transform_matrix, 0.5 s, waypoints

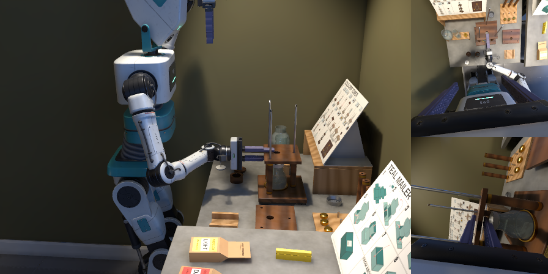R 543 -100 896, 100 -5 0, 0 -1 -100, 23. L 303 4 1351, 0 0 -100, 0 -100 0, 128. Base. Camera 373 -1700 1555, -6 94 -34, 100 5 -3
right matrix: -0.046 -0.005 0.999 0.543 -0.999 -0.006 -0.046 -0.100 0.007 -1.000 -0.005 0.896; gripper: 0.023
left matrix: 1.000 0.001 0.001 0.303 0.001 -1.000 -0.001 0.004 0.001 0.001 -1.000 1.351; gripper: 0.128
base: 0.000 0.000 0.000

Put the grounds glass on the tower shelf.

right matrix: -0.027 -0.001 1.000 0.481 -0.999 -0.043 -0.027 -0.080 0.043 -0.999 0.001 0.903
